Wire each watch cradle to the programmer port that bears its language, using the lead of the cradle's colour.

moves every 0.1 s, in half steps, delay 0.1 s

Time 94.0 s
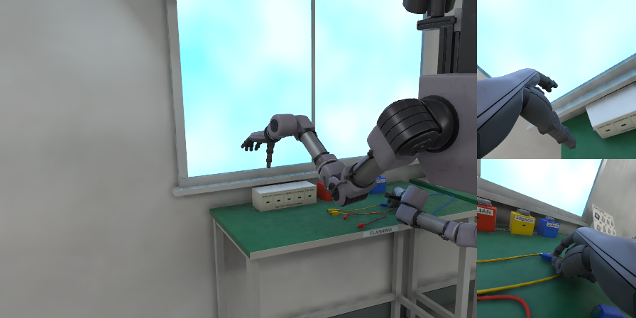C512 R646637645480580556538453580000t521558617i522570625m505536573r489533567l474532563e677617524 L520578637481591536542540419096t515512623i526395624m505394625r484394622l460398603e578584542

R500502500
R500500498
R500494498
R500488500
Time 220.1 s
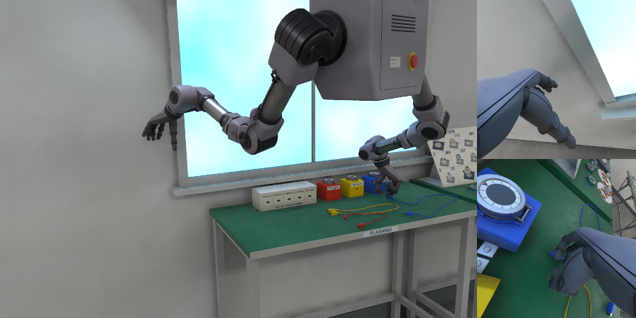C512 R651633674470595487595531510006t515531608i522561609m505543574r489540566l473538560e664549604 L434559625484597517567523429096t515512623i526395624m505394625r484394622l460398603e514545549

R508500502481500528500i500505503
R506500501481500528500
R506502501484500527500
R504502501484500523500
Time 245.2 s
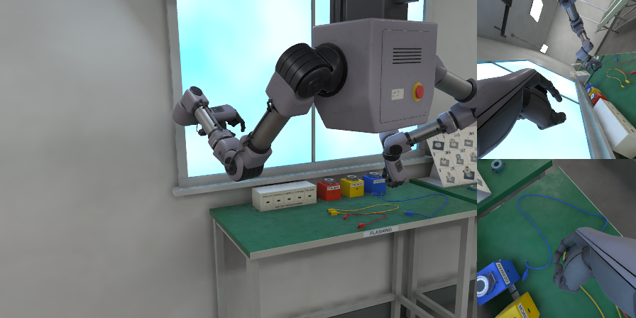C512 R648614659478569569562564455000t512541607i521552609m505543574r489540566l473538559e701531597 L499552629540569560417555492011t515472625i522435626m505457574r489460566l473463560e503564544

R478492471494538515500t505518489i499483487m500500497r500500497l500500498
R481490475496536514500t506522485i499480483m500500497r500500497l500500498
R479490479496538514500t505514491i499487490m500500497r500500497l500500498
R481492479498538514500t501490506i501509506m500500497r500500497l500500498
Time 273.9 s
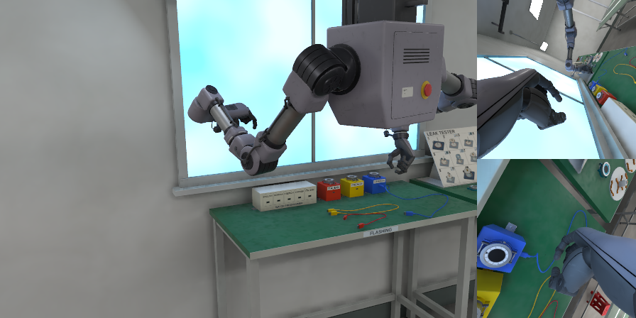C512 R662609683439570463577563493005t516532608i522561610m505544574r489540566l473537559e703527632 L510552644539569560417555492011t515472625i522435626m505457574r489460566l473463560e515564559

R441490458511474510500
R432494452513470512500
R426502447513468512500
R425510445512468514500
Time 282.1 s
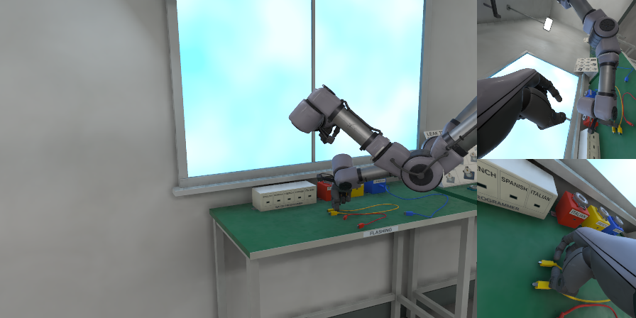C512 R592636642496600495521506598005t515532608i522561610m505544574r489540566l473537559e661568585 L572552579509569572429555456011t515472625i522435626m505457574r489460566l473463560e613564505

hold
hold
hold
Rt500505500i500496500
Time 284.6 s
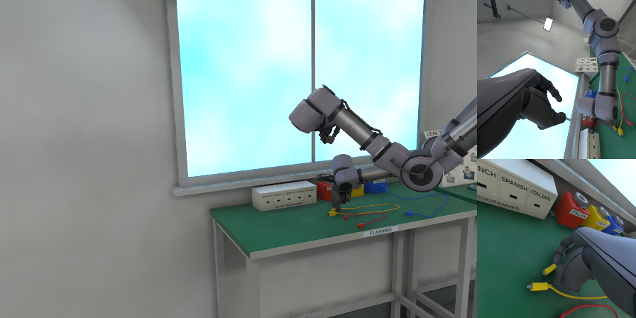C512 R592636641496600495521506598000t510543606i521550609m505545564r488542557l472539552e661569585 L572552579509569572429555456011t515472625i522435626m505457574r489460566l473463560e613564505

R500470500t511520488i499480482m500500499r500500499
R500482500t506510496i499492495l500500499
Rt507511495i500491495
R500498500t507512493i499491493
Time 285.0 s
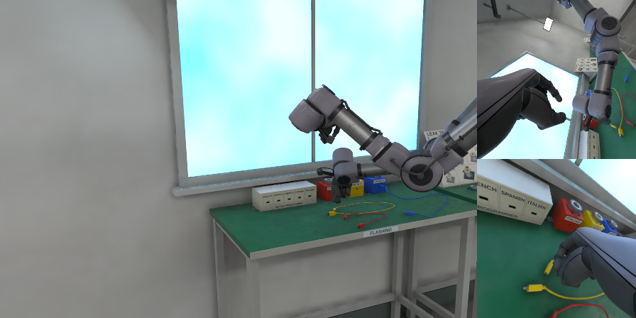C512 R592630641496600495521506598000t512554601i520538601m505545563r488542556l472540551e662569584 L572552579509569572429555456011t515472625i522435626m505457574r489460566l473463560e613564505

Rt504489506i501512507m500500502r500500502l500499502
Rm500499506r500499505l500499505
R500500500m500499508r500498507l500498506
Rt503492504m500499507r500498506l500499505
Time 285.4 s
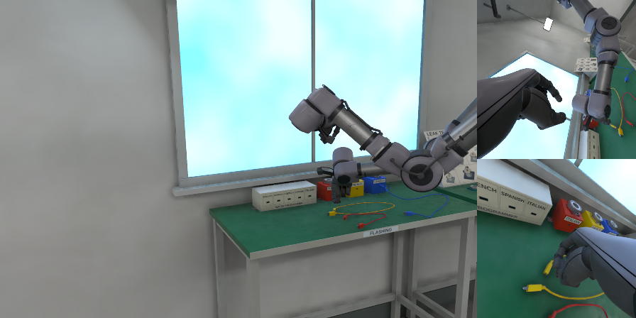C512 R592630641496600495521506598000t512551604i520542605m505544565r488542558l473539553e662569584 L572552579509569572429555456011t515472625i522435626m505457574r489460566l473463560e613564505

Rt502491504i500508504m500500505r500499504l500499504
Rm500500503r500500503
Ri501509505r500500502
Rt501491504m500500501l500500501
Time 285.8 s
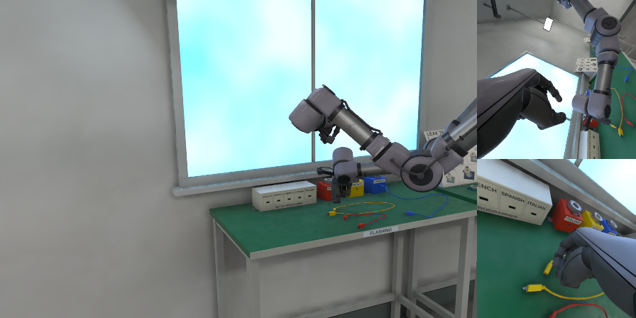C512 R592630641496600495521506598000t512551604i521543605m505543573r489540565l473538559e662569584 L572552579509569572429555456011t515472625i522435626m505457574r489460566l473463560e613564505

Rt501490504
Ri501510505m500500501
Rt500490504
Rt500490504
Ri501509504
Rt500492503
Rt500498500i500501499m500500499
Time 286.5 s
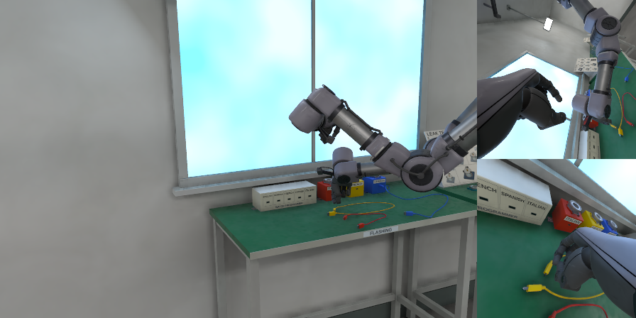C512 R592630641496600495521506598000t511543606i521551610m505543574r489540566l473538559e662569584 L572552579509569572429555456011t515472625i522435626m505457574r489460566l473463560e613564505

R500500500500494500500t501499500i500501499
R499500502500486500500t501494500i500505500m500501500
R499500504500478500500t502490501i501509501m500500501
R500500507500470500500
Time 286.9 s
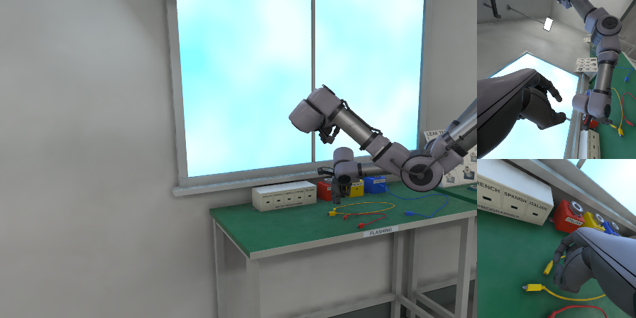C512 R592630642496600495516506599000t512539607i522554609m505543573r489540566l473538559e663570583 L572552579509569572429555456011t515472625i522435626m505457574r489460566l473463560e613564505

R502502508500464500500
R503502507500462500500t501499500
R501500506500464500500
R498500506500464500500t501501500
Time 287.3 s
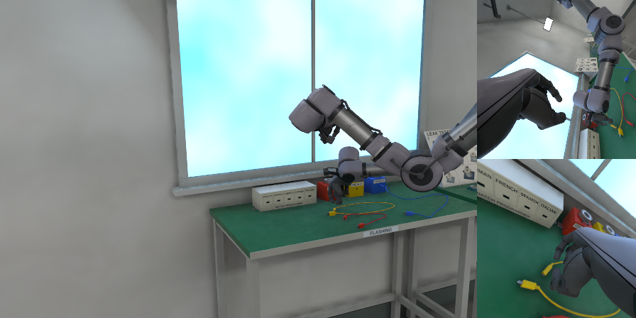C512 R592630643498600494492506600006t514531608i522562610m505543574r489540566l473538559e667573583 L572552579509569572429555456011t515472625i522435626m505457574r489460566l473463560e613564505

R500500507500464500500i500499499
R500500507499464502500t501501500
R500500507497464501500
R500502507498462499500
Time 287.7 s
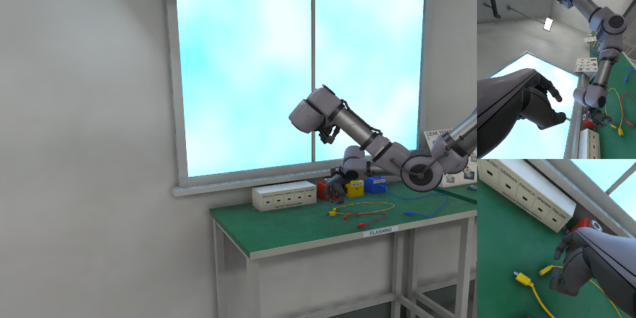C512 R592630644499600493467506594005t515532608i522561610m505543574r489540566l473538559e672576584 L572552579509569572429555456011t515472625i522435626m505457574r489460566l473463560e613564505

R500502507500464500500
R501500506500464500500
R501500506500464500500
R500500507500464500500
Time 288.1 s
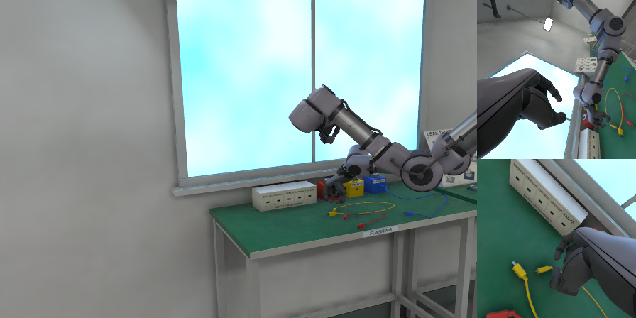C512 R592631646502600493443507582005t515532608i522561609m505543574r489540566l473538559e675577587 L572552579509569572429555456011t515472625i522435626m505457574r489460566l473463560e613564505

R500502507497464501500
R501500506497464501500
R501500506500470500500
R501500503500478500500
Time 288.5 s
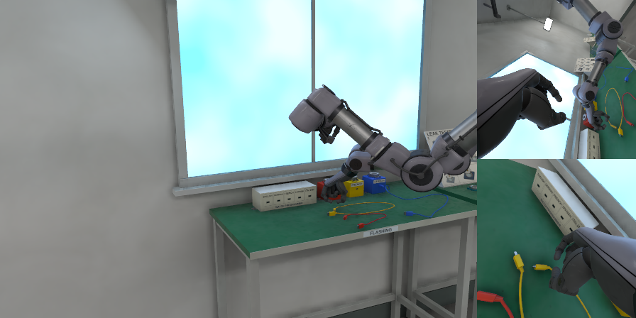C512 R592631647503600493424507564005t515532608i522561609m505543574r489540566l473538559e677578591 L572552579509569572429555456011t515472625i522435626m505457574r489460566l473463560e613564505

R499500502
hold
R500500500500500500500
hold
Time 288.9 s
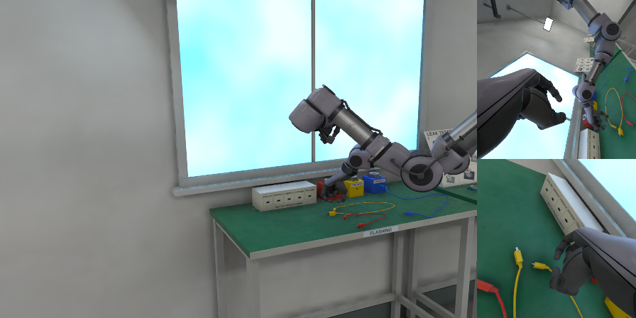C512 R592631647504600493418507556005t515532608i522561609m505543574r489540566l473538559e678578593 L572552579509569572429555456011t515472625i522435626m505457574r489460566l473463560e613564505

hold
R501506498501498506500
R502510494504496512500
R503518492506494516500
R501522491505494518500
R501524496504496512500
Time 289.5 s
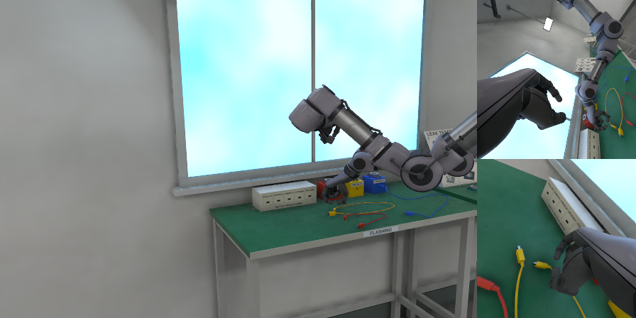C512 R592633647497600496416500554005t515532608i522561609m505543574r489540566l473538559e681580591 L572552579509569572429555456011t515472625i522435626m505457574r489460566l473463560e613564505

R501524498501498506500
R498516499
R498508499
hold
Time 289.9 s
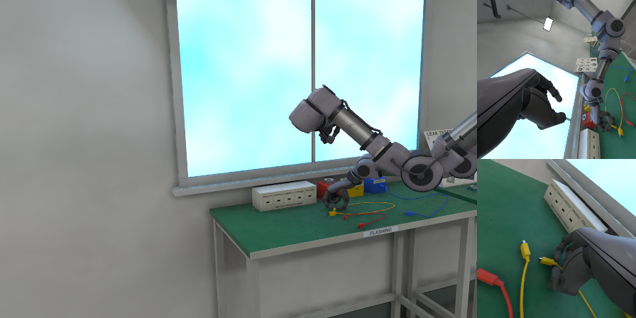C512 R592637646492600497415495553005t515532608i522561609m505543574r489540566l473538559e683581591 L572552579509569572429555456011t515472625i522435626m505457574r489460566l473463560e613564505

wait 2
Ri500499500
Rt500504500i499495500
hold
Ri499495500
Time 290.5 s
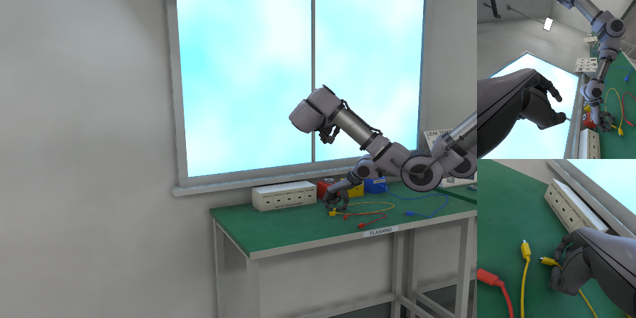C512 R592637646492600497415495553003t515533608i522559609m505543574r489540566l473538559e683581591 L572552579509569572429555456011t515472625i522435626m505457574r489460566l473463560e613564505

Rt500503500i499495500
Ri499495500
Rt500503500i500499500
Rt501500500i500499499
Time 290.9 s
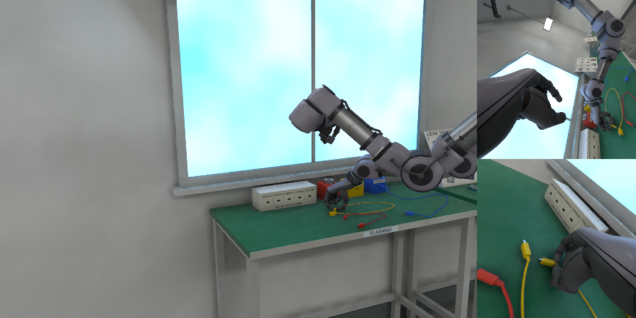C512 R592637646492600497415495553000t515537608i521553610m505543574r489540566l473538559e683581591 L572552579509569572429555456011t515472625i522435626m505457574r489460566l473463560e613564505

Rt501503499i500496498m500500499r500500499l500500499
Rt501505497i499493496m500500497r500500497l500500497
Rt501506497
Rm500500497r500500497
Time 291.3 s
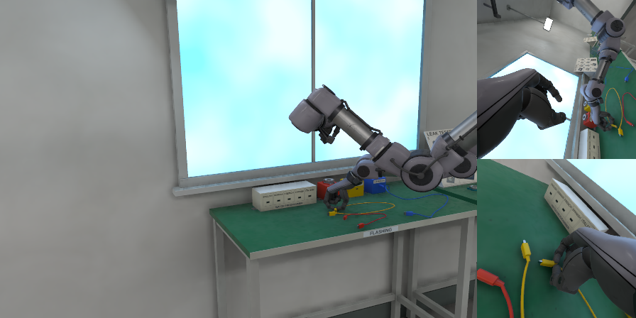C512 R592637646492600497415495553000t515537608i521552609m505543573r489540565l473538558e683581591 L572552579509569572429555456011t515472625i522435626m505457574r489460566l473463560e613564505

Rm500500497r500500497l500500498
Rm500500497l500500498
Rm500500497r500500497l500500498
Rm500500497l500501498
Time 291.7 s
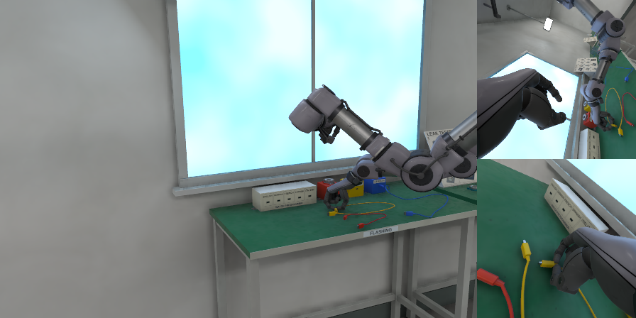C512 R592637646492600497415495553000t515537608i521552609m505544569r489540561l473538555e683581591 L572552579509569572429555456011t515472625i522435626m505457574r489460566l473463560e613564505

Rm500500497r500501497l500501498
hold
Rm500500497r500501498l500501498
hold
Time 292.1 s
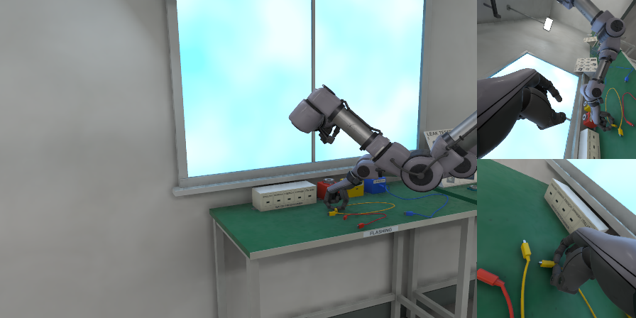C512 R592637646492600497415495553000t515537608i521552609m505544566r488541557l473539553e683581591 L572552579509569572429555456011t515472625i522435626m505457574r489460566l473463560e613564505

R500496500
R500492500m500501499r500501499l500501499
R500480500
R500472500t501504498i499496498m500501500r500501500
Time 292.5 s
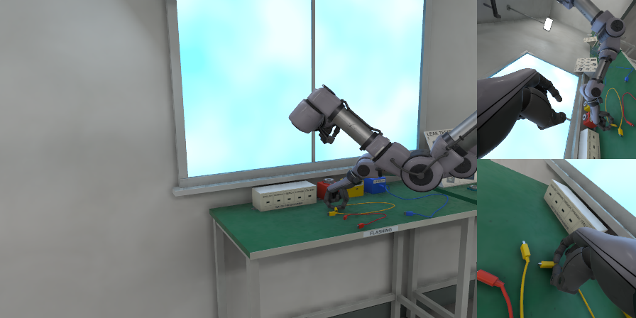C512 R592636646492600497415495553000t515537608i521552609m505544563r488542556l472540551e683581590 L572552579509569572429555456011t515472625i522435626m505457574r489460566l473463560e613564505

R500468500m500500502r500500502l500499501
R500474500
R500482500
hold
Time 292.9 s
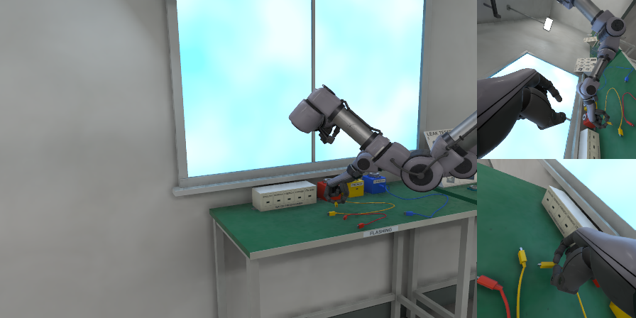C512 R592630646492600497415495553000t515537608i521552609m505544565r488542558l472539552e684581590 L572552579509569572429555456011t515472625i522435626m505457574r489460566l473463560e613564505

Rm500500501r500499501l500500501
hold
Lt500499500i500501500
R497492498497498501500 L498506506503500502500
R493482496494496501500 L494516513506500506500
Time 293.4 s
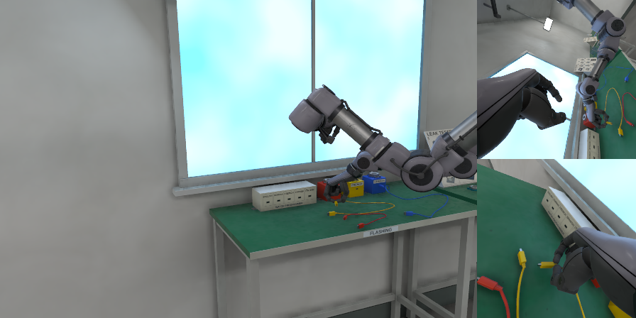C512 R592630646492600496415495553000t515537608i521552609m505544566r488541559l472539553e684581590 L572552579509569572429555456010t515472625i522436626m505457574r489460566l473463560e613564505

R488466492490494501500 L488530525509498511500
R482452488486492500500 L484544538516498516500
R472444481481488499500 L482560548520498521500
R466446472478486500500 L481570553521496526500
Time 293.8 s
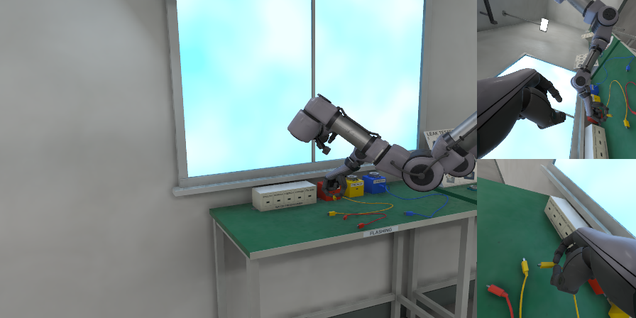C512 R589622643492599488413499549000t515537608i521552609m505544566r488541559l472539553e682580592 L569559585503563578424552460009t515471625i522436626m505457574r489460566l473463560e615564507

R457450464476486500500 L484578556519496529500
R450458459474486502500 L489582553518496531500
R445464456474486502500 L495584550516496533500
R445466453474484502500 L502586547514496533500
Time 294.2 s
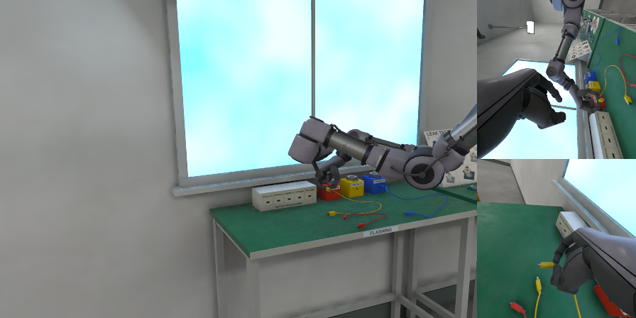C512 R580613635493595471408506539000t515537608i521552609m505544566r488541559l472539553e674575595 L565575597489551585416541465009t515471625i522436626m505457574r489460566l473463560e618564512

R446468451473484501500 L507578543510498531500
R446468454476486500500 L508566534508498527500
R447470457476488500500 L508550524505500521500
R454474461478488500500 L505534513503500514500
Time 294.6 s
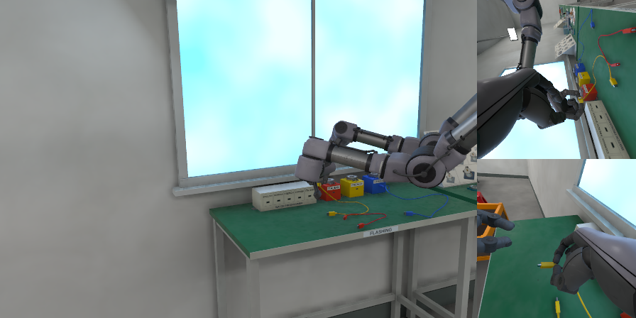C512 R569606624497589454405511528000t515537608i521552609m505544566r488541559l472539553e663568598 L566590606478541589409525466009t515471625i522436626m505457574r489460566l473463560e622564516

R469482472484490502500 L503514507500500507500
R479486481489494502500
R490494491
hold
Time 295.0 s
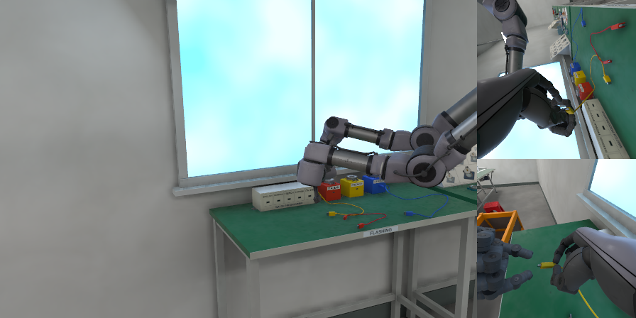C512 R563602619499583444403513521000t514537608i521552609m505544566r488541559l472539553e657562600 L567593607477539589408521467009t515471625i522436626m505457574r489460566l473463560e622564517

hold
hold
L497506505505502503500
L494512508510506507500
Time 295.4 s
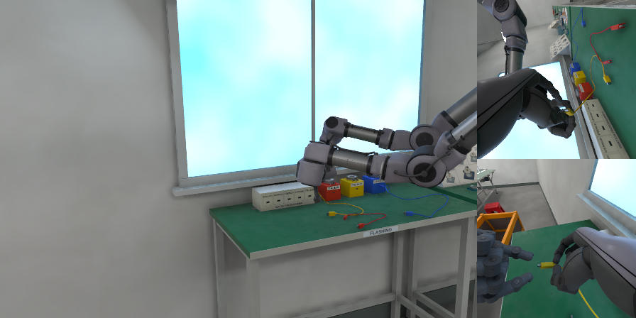C512 R562602619499583444403513521000t514537608i521552609m505544566r488541559l472539553e656561600 L567593607477539589408521467009t515471625i522436626m505457574r489460566l473463560e622564517

L489518512515508510500
L489516517517508511500
L489514519
L492508519503502502500
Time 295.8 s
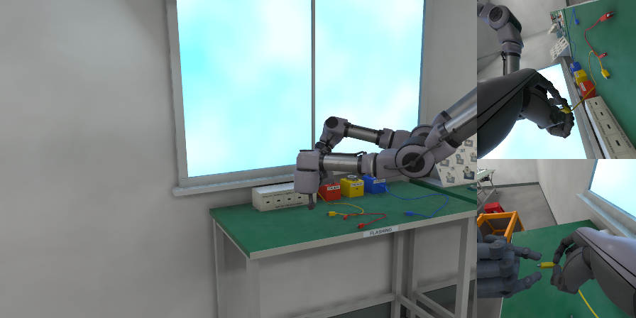C512 R562602619499583444403513521000t514537608i521552609m505544566r488541559l472539553e656561600 L565596610479528594405518474009t515471625i522436626m505457574r489460566l473463560e615558518

L495506514
L498504511
hold
hold
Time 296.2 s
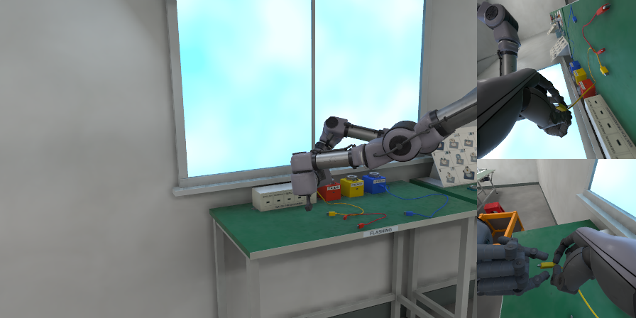C512 R562602619499583444403513521000t514537608i521552609m505544566r488541559l472539553e656561600 L564597613479528594405518474009t515471625i522436626m505457574r489460566l473463560e608548521

hold
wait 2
Lt500497500i500502500
Lt500494500i500505500
hold
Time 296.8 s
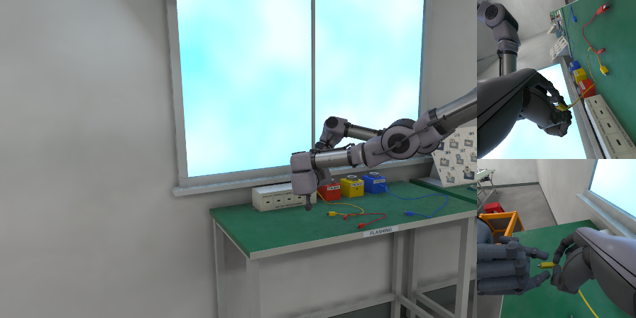C512 R562602619499583444403513521000t514537608i521552609m505544566r488541559l472539553e656561600 L564597613479528594405518474009t515471625i522437626m505457574r489460566l473463560e607546522

Lt500494500i499505500
Lt500495500i499505500
Lt500495500i500505500
Li500501500
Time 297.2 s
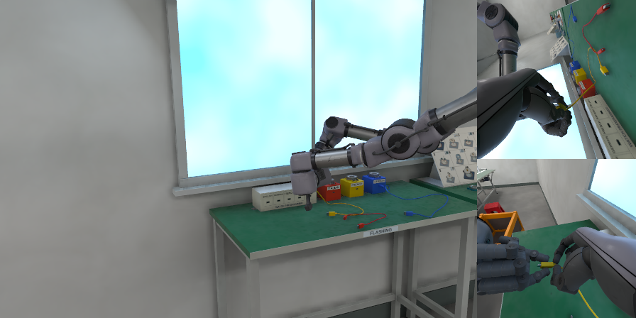C512 R562602619499583444403513521000t515537608i521552609m505544566r488541559l472539553e656561600 L564597613479528594405518474000t515464625i521442626m505457574r489460566l473463560e607547522

Lt501493497i500507497m500500499r500500499l500500499
Lt502487495i499513494m500500497r500500497l500500498
Lt502483493i498518492l500500497
Lm500500497r500500497
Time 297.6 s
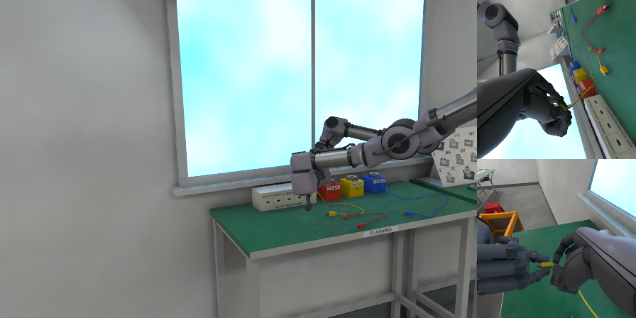C512 R562602619499583444403513521000t514537608i521551609m505544566r488541559l472539553e656561600 L564597613479528594405518474000t515462624i521444625m505457573r489460565l473463559e607547522

Lm500500497r500500497l500500498
Rt502505498i500495497r500501499 Lt505484494m500500497l500500498
Rt502504499i500496498r500501500 Lm500500497r500500497l500500498
hold
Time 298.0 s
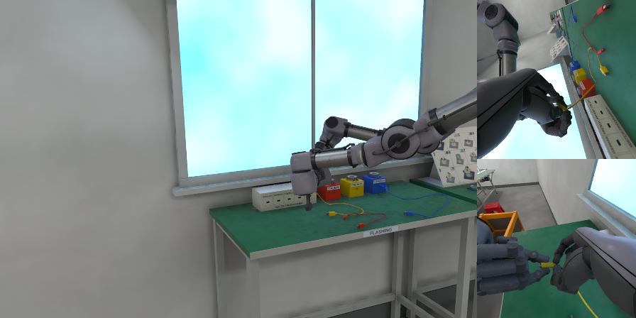C512 R562602619499583444403513521000t515537608i521551609m505544566r488542559l472539553e656561600 L564597613479528594405518474000t513461624i521445625m505457569r489460561l473463556e607546522

Lm500500497r500499497l500499498
L500500500
R500500500499500502500 Lm500500497r500499498l500499498
R502500501493504510500 L500498500498496489500
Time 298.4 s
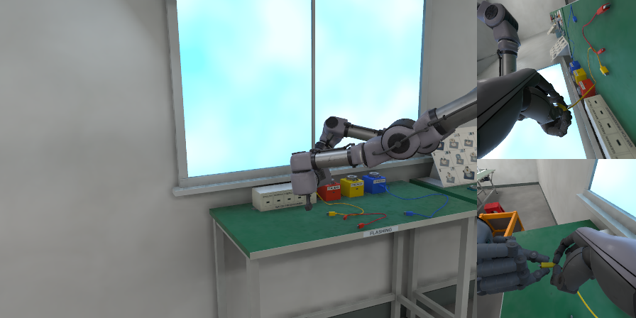C512 R562602619499583444403513521000t515537608i521551609m505544566r488542559l472539553e656561600 L564597613479528594405518474000t513461624i521445625m505456566r488459558l473462553e607546522

R502500501487508520500 L499496502496490478500
R506504502483510525500 L502496501495488472500t505484494m500499498r500499499l500499499
R504502501483512525500 L502496501493488471500
R502502501483514525500 L498496503493488471500
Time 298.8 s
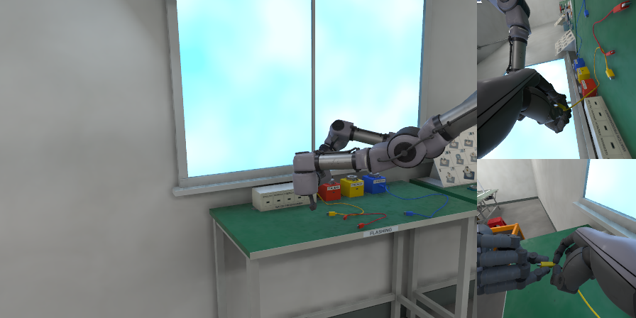C512 R562602619485577438403502525000t515538608i521552610m505544566r488542559l472539553e661565601 L564597613478534591411531467000t513461624i521445625m505456563r488458556l473461552e611552520

R502500501483514525500 L496496502495486472500
R502502501484514523500 L499496502495486472500
R503502499484516523500 L501496503493486471500
R503502499484518523500 L498496503493488471500
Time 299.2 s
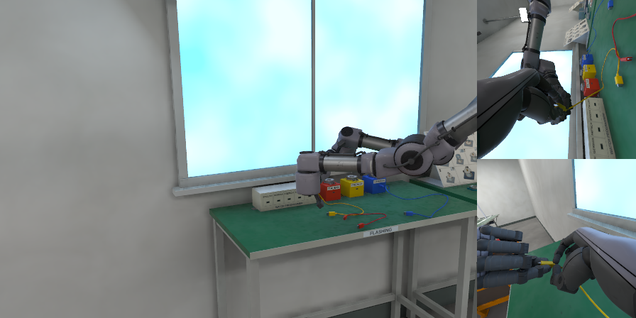C512 R562601619467566432407489535000t515538609i521552610m505544566r488542559l472539553e669571601 L564596613478543587422546458000t513461624i521445625m505456562r488458556l472461551e615557519

R503502499485518522500t501505498i499494497 L498494503496488473500
R502502501491512513500 L499498502498492484500
Rt501506497i499494496m500500498r500500498l500501499 Lt506484494r500499500l500499499
L499498502500500500500
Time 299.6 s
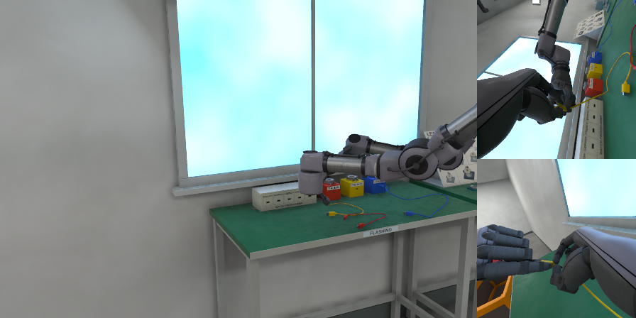C512 R562601619452555431413482546000t515538609i521551610m505544566r488542559l472539553e676575599 L564596613479549585433556451000t513461624i521445625m505455562r488458556l472461551e618560519

Rt501505498i500495497
Rt501503499i500497498
Rt501504498i500496497m500500502r500499502l500499501
Rt501506497i499494496m500500501r500500501
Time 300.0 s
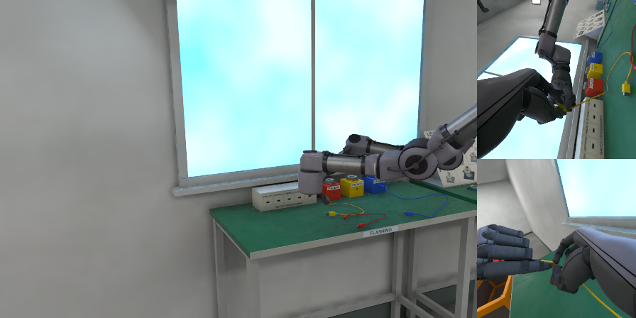C512 R562601619452555431413482546000t515538609i521551610m505544564r488542557l472540552e676575599 L564596614479549585433556451000t514461624i521445625m505455562r488457556l472460551e618560519

Rt501507497m500501500l500500499
Ri499493496m500500498r500501498
Rm500500498
hold
hold
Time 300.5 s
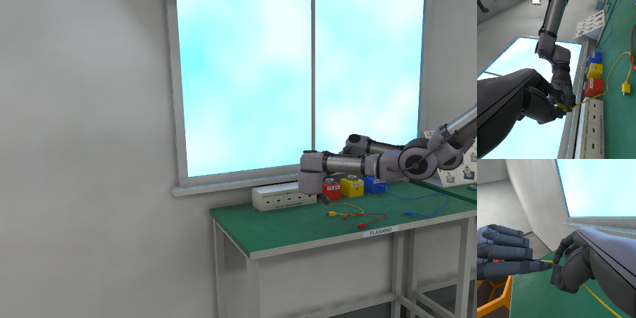C512 R562601619452555431413482546000t515538608i521551610m505545563r488543556l472540551e676575599 L564596614479549585433556451000t514461624i521445625m505456562r488457556l472460551e618560519

Lt503492498i499509497
Lt499500500i500501500
Lt500501500i500499500
hold
Lt501500500i500499500
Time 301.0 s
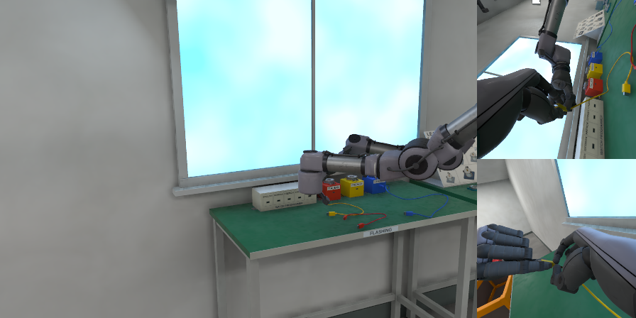C512 R562601619452555431413482546000t515538609i521551610m505545563r488543556l472540551e676575599 L564596614479549585433556451000t513463624i521443626m505455562r488457556l472460551e618560519

Lt501501500
Lt501505500i501495500m500500501
Lt501509499i501492499m500501505r500502504l500501504
Lt501507500m500501506r500503506
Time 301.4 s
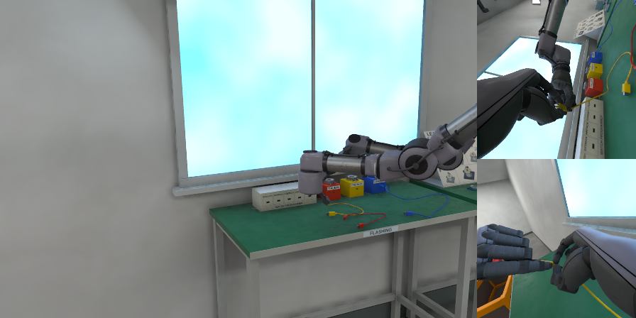C512 R562601619452555431413482546000t514538609i521551610m505545563r488543556l472540551e676575599 L564596614479549585433556451001t514464624i521441626m505455563r488457556l472460551e618560519

Li500498500m500500506r500503507l500501504
Lt500500501m500500506r500501506l500501504
Lm500500505l500501504
Lm500500504l500501504
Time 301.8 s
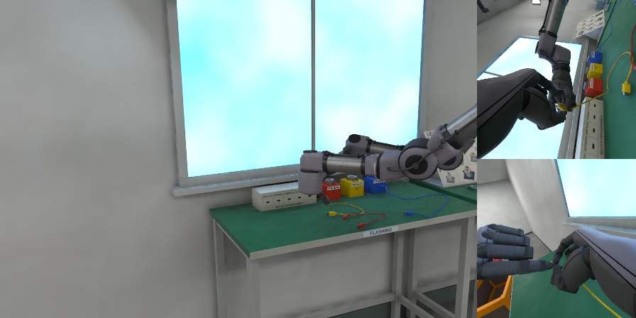C512 R562601619452555431413482546000t514538609i521551610m505545563r488543556l472540551e676575599 L564596614479549585433556451010t515471624i522436625m505456570r489460564l473461556e618560519

Lr500500501
L501498496
L503494488
L506488480
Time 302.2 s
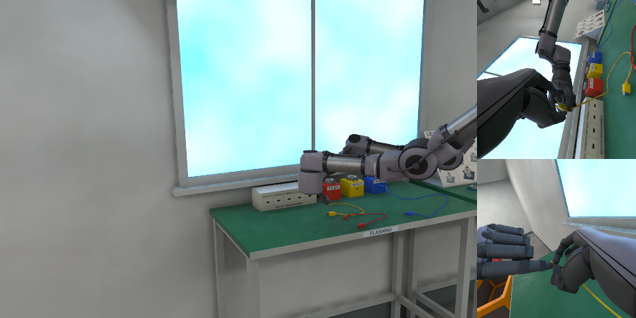C512 R562601619452555431413482546000t514538609i521551610m505545563r488543556l472540551e676575599 L564596613479549585433556451009t515470625i522436625m505456574r489460566l473462559e618560519

L509484472
L507482471
L507486476
L503490485
